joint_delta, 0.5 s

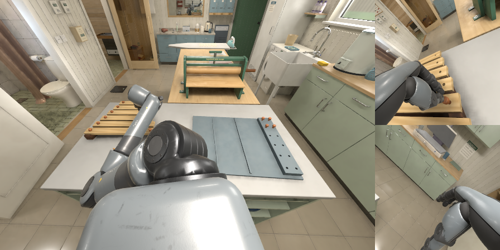R joints 80 53 -44 95 -116 94 -129, 586 -68 338, 0 0 -100, 100 0 0, 96, tips 17 -13 122, 29 106 123, 6 107 125, -18 107 121. L joints -52 3 73 126 28 -82 44, -102 659 114, 0 0 -100, 32 -95 0, 0, tips 17 -40 123, 24 -52 125, 6 -50 124, -13 -41 62. Torso joints 707. Base. Head 83 45. Camera 60 81 585, 9 70 -70, 99 -12 0

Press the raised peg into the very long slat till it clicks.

R499500499501499499501500t500500500i500500500r500500500 L508492487492483515499501t500496499i500503499m500501500r500500500 B500500500
